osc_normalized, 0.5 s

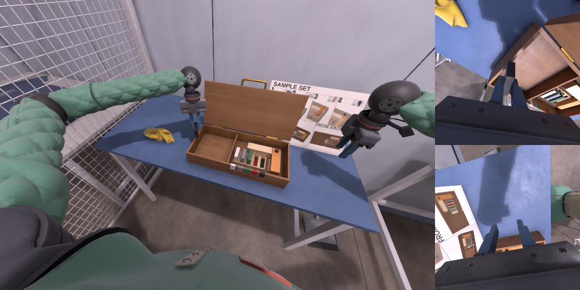R 566 -364 180, 0 0 -100, -99 11 0, 40. L 630 220 138, -32 -10 -94, 31 -95 0, 15. Base. Head 12 48. Camera 138 15 589, 66 14 -74, 20 -98 0

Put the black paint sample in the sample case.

[0.003, -0.004, -0.003, 0.000, 0.000, 0.000, 0.27, -0.230, -0.668, 0.001, 0.002, -0.005, -0.248, 1.00, 0.000, 0.000, 0.000, 0.000, 0.000]
